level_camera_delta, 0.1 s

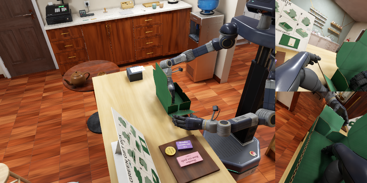R 175 899 1121, -1 100 -3, 9 -3 -100, 96, tips 15 -12 122, 21 104 125, 4 106 125, -12 107 122, -28 105 102. L 208 834 856, -37 36 86, 93 20 32, 96, tips 14 13 122, 21 -106 124, 4 -106 125, -12 -107 122, -28 -103 103. Base. Camera 914, -4 60 80, 100 7 0

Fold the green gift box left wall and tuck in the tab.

R500508501501500499491t500504501i500502499m499497501r500500500l500500501 L483509506513504478500t502503499i500500500m499499501r500500500l500499500
